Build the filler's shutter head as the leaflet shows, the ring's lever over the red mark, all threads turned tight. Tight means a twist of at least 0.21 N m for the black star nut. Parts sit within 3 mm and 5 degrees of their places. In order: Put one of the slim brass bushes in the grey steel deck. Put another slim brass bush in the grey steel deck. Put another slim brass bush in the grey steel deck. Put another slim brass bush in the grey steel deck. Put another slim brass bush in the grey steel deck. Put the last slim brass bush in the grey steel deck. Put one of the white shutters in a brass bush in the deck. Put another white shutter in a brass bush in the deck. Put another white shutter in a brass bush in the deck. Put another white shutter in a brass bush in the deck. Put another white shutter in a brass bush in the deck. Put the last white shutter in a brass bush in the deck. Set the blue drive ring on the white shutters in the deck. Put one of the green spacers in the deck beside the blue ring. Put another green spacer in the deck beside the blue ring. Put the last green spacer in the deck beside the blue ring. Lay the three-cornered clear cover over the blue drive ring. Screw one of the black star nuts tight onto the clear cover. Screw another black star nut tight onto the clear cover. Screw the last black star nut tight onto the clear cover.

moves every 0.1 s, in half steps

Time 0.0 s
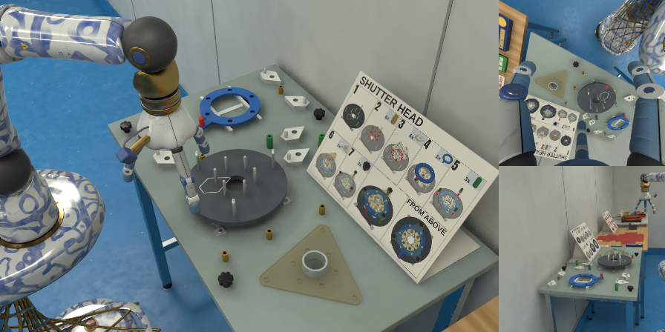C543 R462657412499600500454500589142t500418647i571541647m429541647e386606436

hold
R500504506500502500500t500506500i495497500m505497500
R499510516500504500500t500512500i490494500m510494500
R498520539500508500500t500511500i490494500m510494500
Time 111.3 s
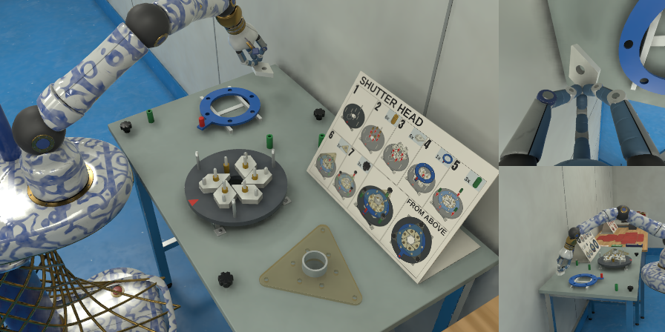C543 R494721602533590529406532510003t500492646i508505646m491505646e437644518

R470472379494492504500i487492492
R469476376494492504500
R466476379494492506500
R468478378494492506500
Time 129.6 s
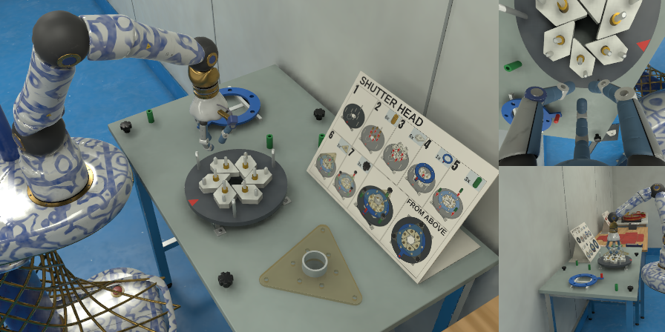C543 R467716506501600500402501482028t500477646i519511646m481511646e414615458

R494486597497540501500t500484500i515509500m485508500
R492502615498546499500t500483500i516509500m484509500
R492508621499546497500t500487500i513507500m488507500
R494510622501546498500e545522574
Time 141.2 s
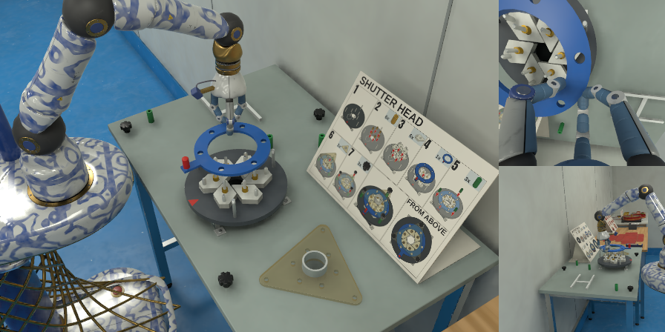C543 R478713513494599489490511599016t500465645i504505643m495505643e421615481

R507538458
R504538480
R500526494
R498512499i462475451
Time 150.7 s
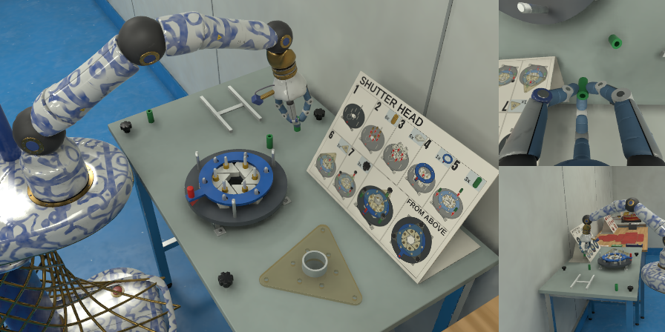C543 R521719525520598500507498600012t500487646i514508646m489506646e441635487

R389468460500500506500
R387468459
R390468458500500506500
R390468456498500508500
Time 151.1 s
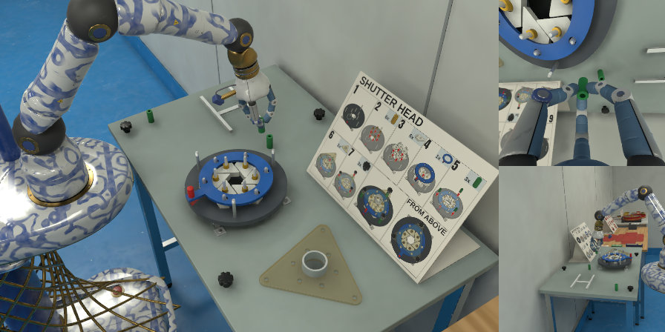C543 R495712515518598500508498600012t500487646i514508646m489506646e423617479

R390468458
R390468458500500506500
R392468458500500506500
R397472460500498506500
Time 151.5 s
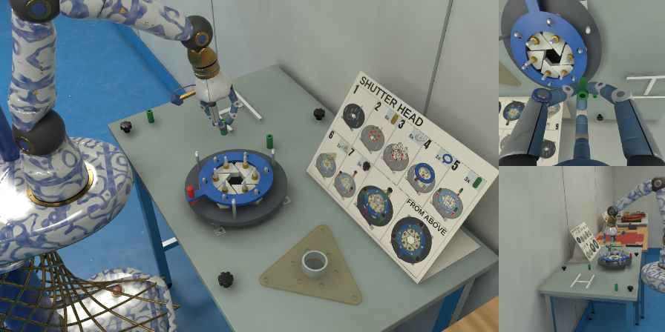C543 R472705507515599500508499600012t500487646i514508646m489506646e399606479

R410482467500498506500
R425492472500500506500
R448516479
R468536488
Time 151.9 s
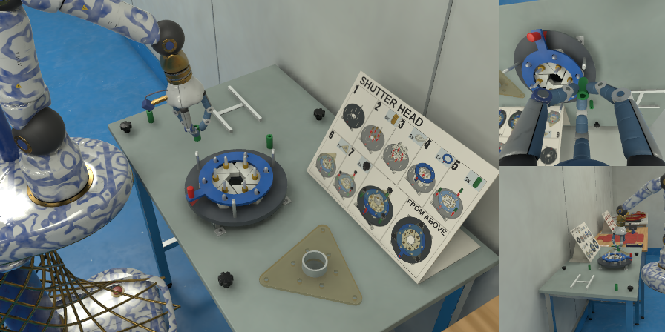C543 R457706501513599500508499600012t500487646i514508646m489506646e382602484

R485536493i489493493m510495495
R494524498
R500512500
hold
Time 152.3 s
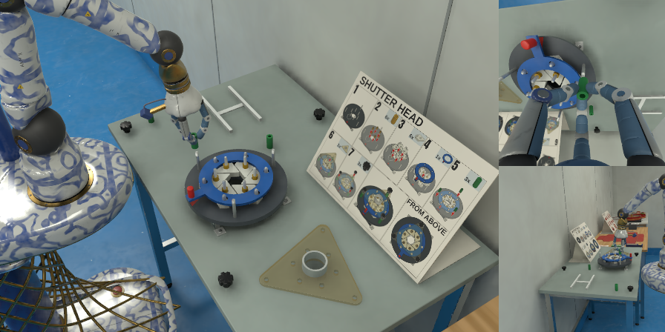C543 R456711501512599500508499600012t500487646i514507646m489506646e384602483

R500502500
hold
hold
hold
R502508501498500499500
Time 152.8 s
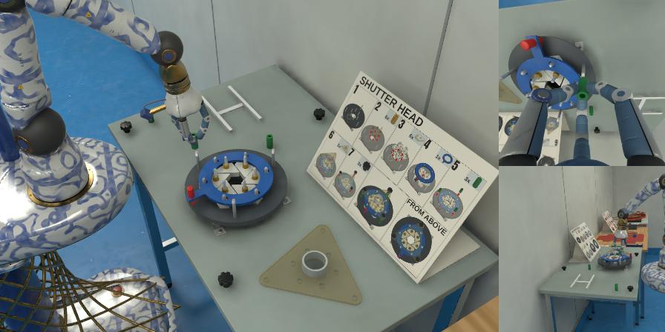C543 R456711501512599500508499600012t500487646i514507646m489506646e384602483

R504514499
R503516499499500497500
R500514500
R500512500
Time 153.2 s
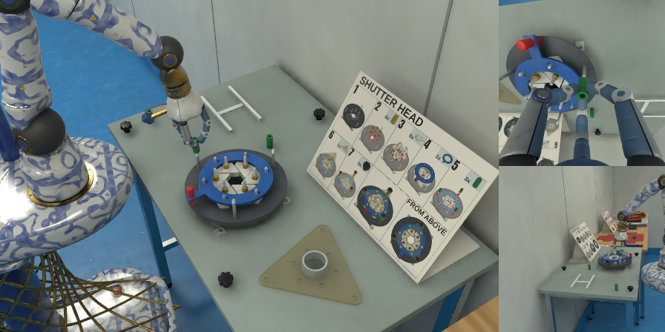C543 R457714501513599499508500600012t500487646i514507646m489506646e387603482

R500510500
R500508500
R500508500
hold
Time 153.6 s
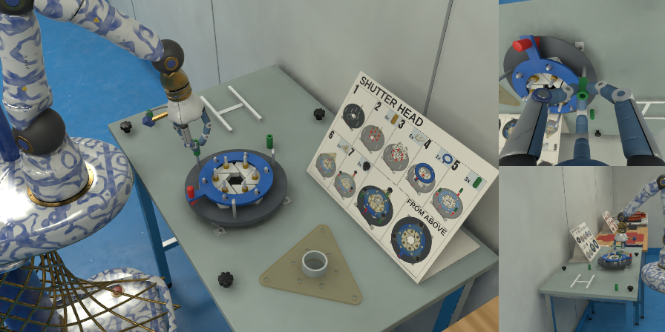C543 R457716501513599499508500600012t500487646i514507646m489506646e389603482

hold
hold
R500508500
R500520500t501508496i489494494m509496496
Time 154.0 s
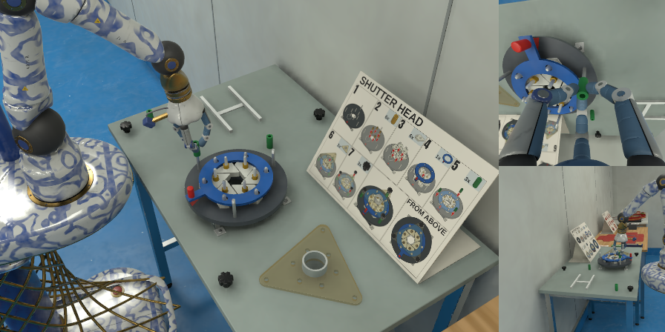C543 R457717501513599499508500600012t500487646i514507646m489506646e389603481

R500530500
R500534500
R500536500
R500536500t501505498i492495496m506497497
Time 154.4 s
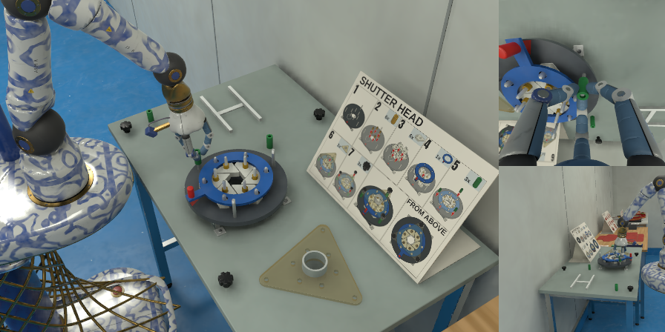C543 R457725501513599499508500600012t500487646i514508646m489507647e396604479

R500530500t501505498
R500524500t500504498i493496497m504498498
R500514500t500502499i498499499m502499499e518504491
R500506500t500500499i500501500m499500500
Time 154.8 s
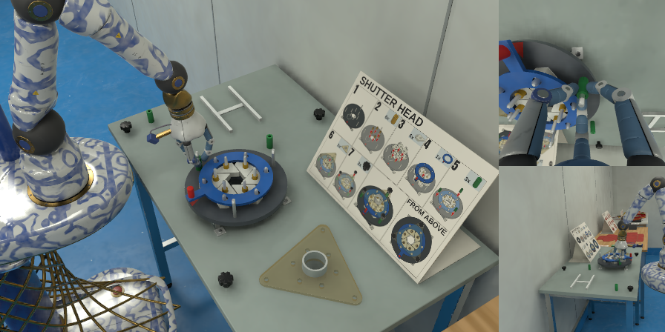C543 R457729501513599499508500600013t500486646i515508646m489507647e401606478

Rt500499500i501501500m499501500
Rt500498500i501501500m498501500
Rt500498500i502501500m498501500
Rt500494500i505503500m494504500
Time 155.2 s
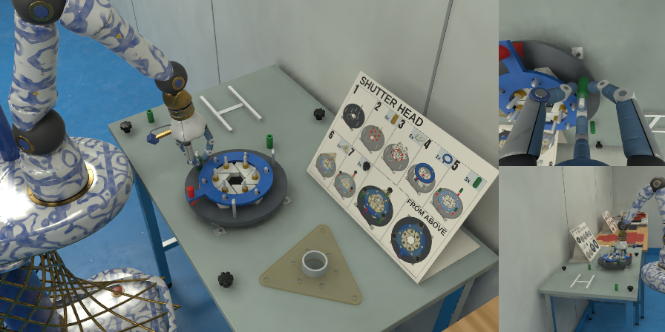C543 R457730501513599499508500600018t500483646i517509646m486508647e401606478

hold
Rt500496500i502501500m495503500
R500498500t500498500
R500484500
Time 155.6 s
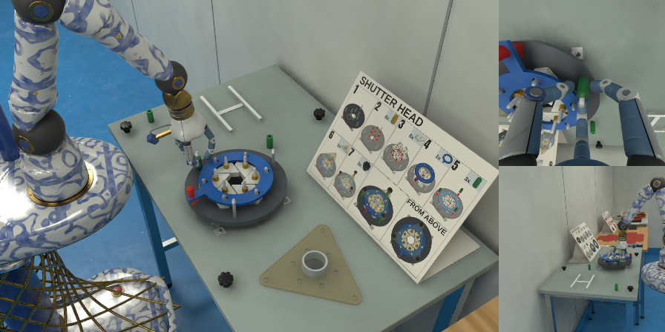C543 R457729501513599499508500600028t500478646i520511646m481511647e401606478

R502466501
R510440508
R524426518499500502500t500498500i501501500m499500500
R553444538500500506500
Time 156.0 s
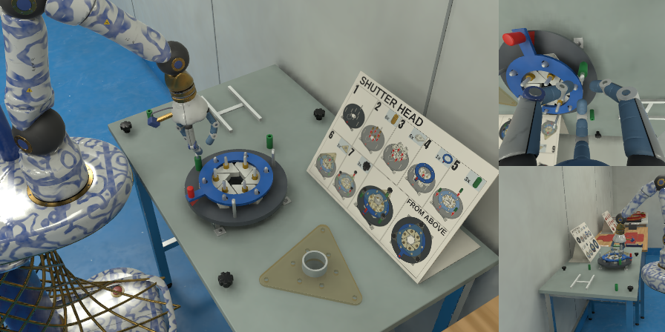C543 R460717503513599499508500600030t500477646i520511646m480512647e394604479

R583472556501500509500
R600496566501500509500
R603506571502500507500
R604510574502500507500
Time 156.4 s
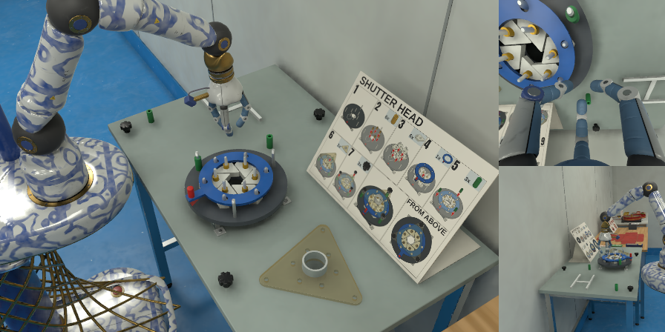C543 R481715518505600500508500600031t500476646i521512646m480512647e415612478

R605512572502500507500
R598518568500500506500
R586526559500500506500
R560540543
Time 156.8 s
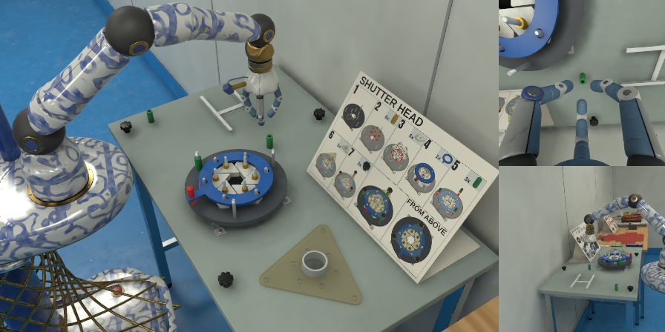C543 R500720531499600500507501600031t500476646i521512646m480512647e436629486

R536552524
R516544509
R505530504
R500514500
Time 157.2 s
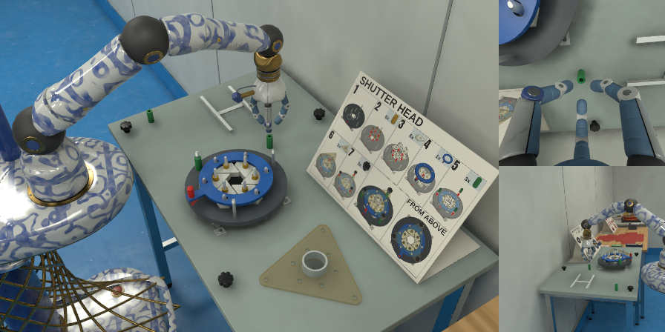C543 R503728533499600500507500600031t500476646i521512646m480512647e442636489

hold
R500502500
hold
hold
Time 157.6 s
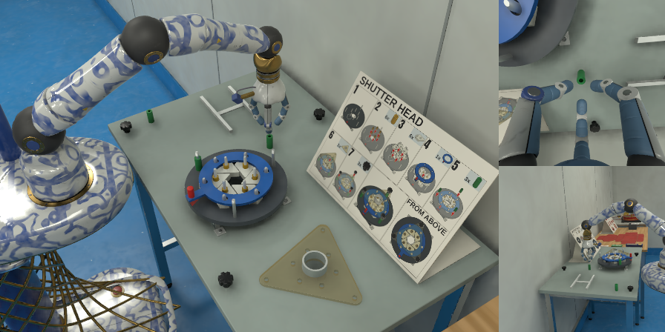C543 R503728533500600500507500600031t500476646i521512646m480512647e442636489

hold
R499510497
R499524497
R501532498
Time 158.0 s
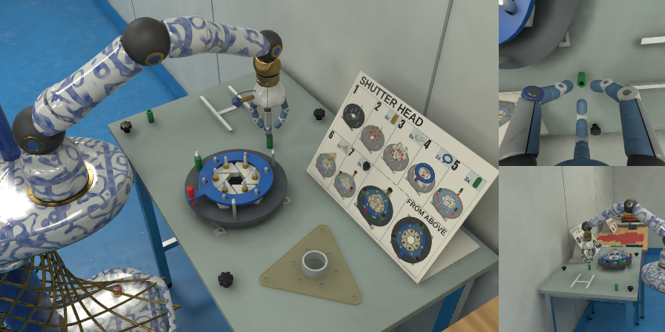C543 R503731533500600500507500600031t500476646i521512646m480512647e443637489

R501534498
R499534497
R500530500t500502500i498499500m503499500
R500524500t500504500i496498500m505497500
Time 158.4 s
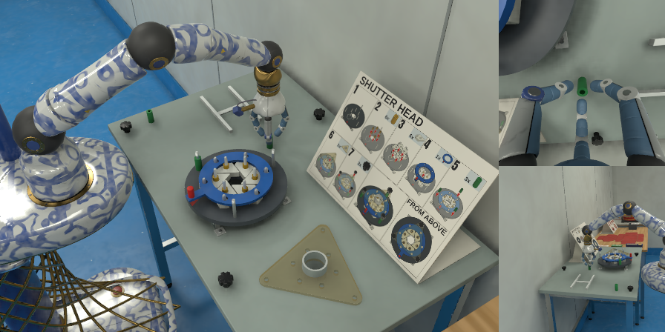C543 R503739533500600500507500600029t500477646i520511646m481511647e445640490

R500518500i496498500
Rt500504500i496498500m505497500
R500502500t500504500i496497500m505497499
R500500500t500504500i496497500m505497499
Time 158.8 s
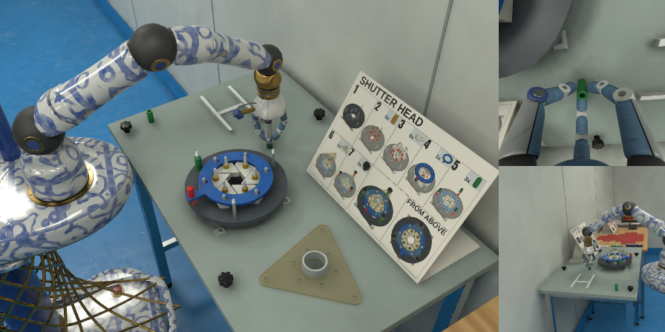C543 R503740533500600500507500600017t500482646i515509647m487508647e445641490

Rt500504500i496497500m505497500
Rt500504500i495498500
Rt500502499i496498498m503498498
R500498500t500505497i492496495m507496495e502502492
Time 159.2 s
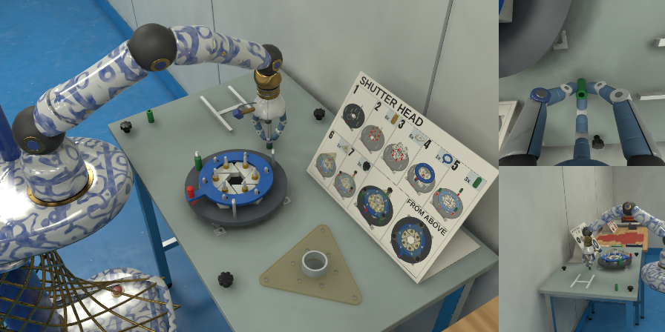C543 R503740533500600500507500600014t500484647i513508647m488507647e445641490

R500486500t500508496i489494493m511494493
R501466498t500508496i490494494m510494494
R501434492
R501410477i491495495
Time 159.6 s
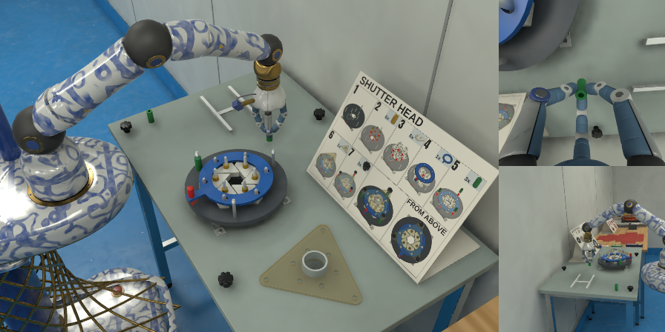C543 R504730531500600500507500600012t500484646i512507646m489506646e443638488

R501404452
R503410427
R506420411
R507430408
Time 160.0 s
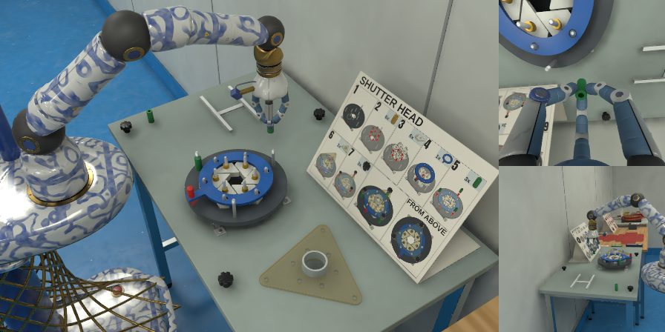C543 R504714518500600500507500600012t500484646i512507646m489506646e436628480

R504444417
R504460430
R502494448
R503524465
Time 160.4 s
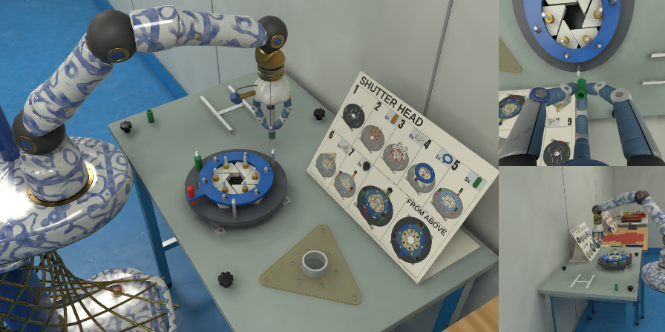C543 R505707502500600500507500600012t500484646i512507646m489506646e432624473

R502532482i492494495
R500524494
R500512500
hold
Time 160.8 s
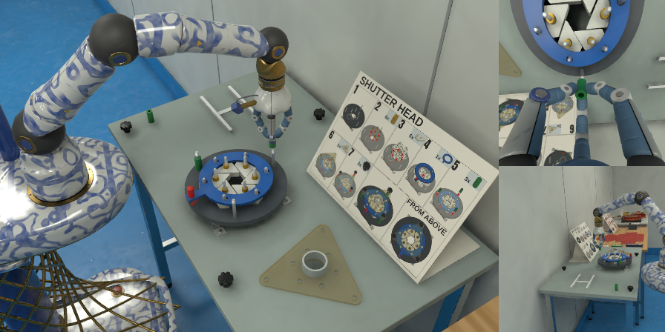C543 R505711501500600500507500600012t500484646i513507646m489506646e433626472

R500500500
R500500500m508493495
hold
hold
hold
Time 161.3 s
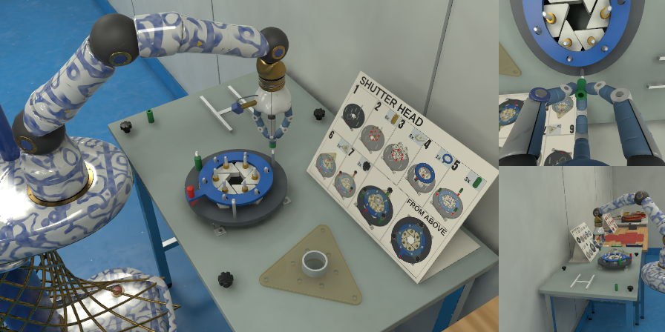C543 R505711501500600500507500600012t500484646i512507646m489506646e433626472

R501500504496500499500
R500502506494500498500
R501506504
R500510500
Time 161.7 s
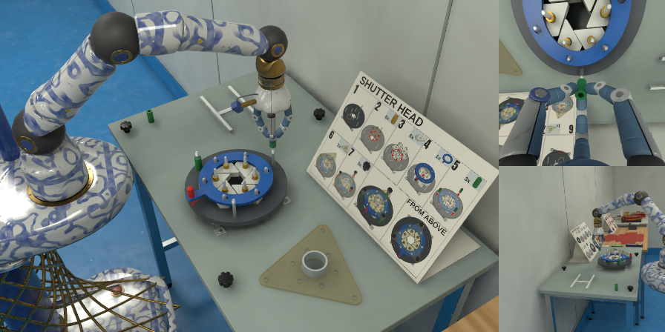C543 R505712501500600497507502600012t500484646i512507646m489506646e433626473

R500512500
R500512500
R500512500
R500510500
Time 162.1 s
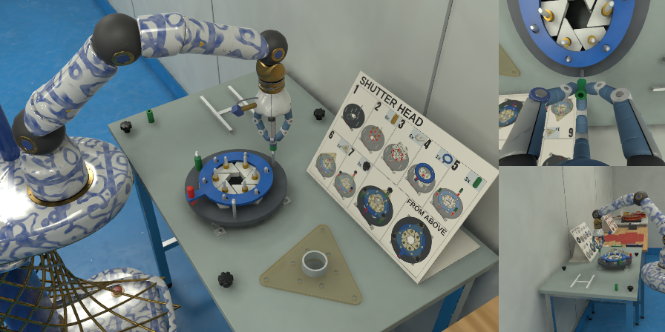C543 R505714501501600497507503600012t500484646i512507646m489506646e434626473

R500510500
R500508500
hold
hold
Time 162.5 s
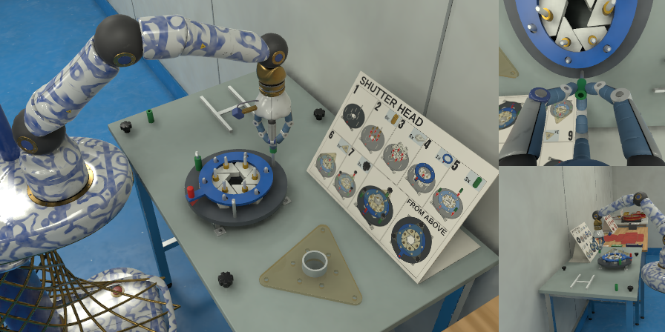C543 R505716501500600497507503600012t500484646i512507646m489506646e434627473

hold
R500510500
R500520500
R500530500
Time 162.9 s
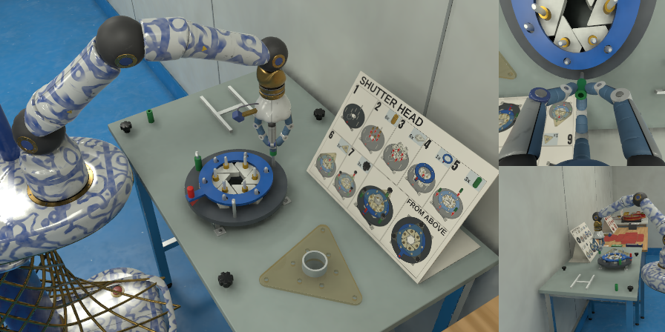C543 R505719501500600497507503600012t500484646i512507646m489506646e435628473

R500534500t500508496i493494496
R500536500e512516495
R498536499e512516495
R498530499e511514497
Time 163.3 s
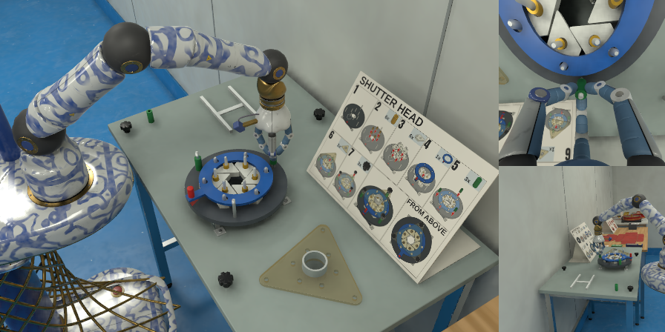C543 R505727501500600497507503600012t500484646i513506646m489506646e437631473

R500522500t500506497i494496497m506495496
R500514500t500502499i498499499m502498499
R500508500t500499500i501500500m499500500
Rt500499500i501501500m499501500
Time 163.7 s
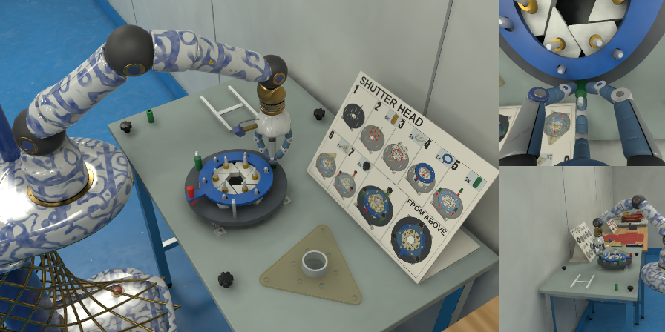C543 R505730501501600497507502600014t500483646i514507646m488506646e438632473

Rt500498500i501501500m498501500
Rt500498500i502501500m498501500
Rt500496500i504502500m494503500
Ri504503500m494504500
Ri504503500
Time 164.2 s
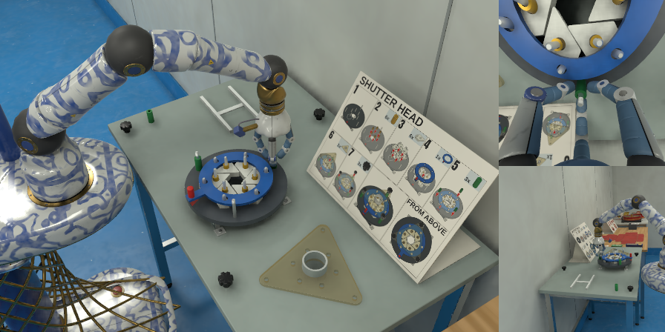C543 R505730501501600497507503600024t500479646i517509646m483509646e438632473

R500496500
R500482500
R497464501
R487440508
